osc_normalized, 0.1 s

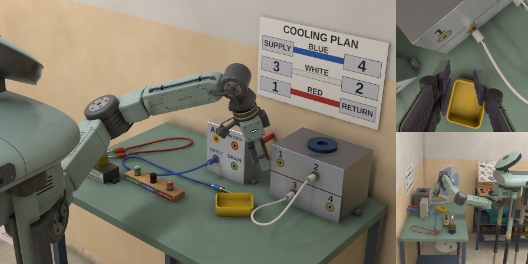R 763 -255 142, 30 -17 -94, -68 -72 -9, 30. Base. Camera -545 -1005 917, 73 54 -42, 59 -81 0

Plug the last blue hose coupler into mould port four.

[0.005, 0.125, -0.023, 0.049, 0.011, -0.192, 0.51, 0.000, 0.000, 0.000]
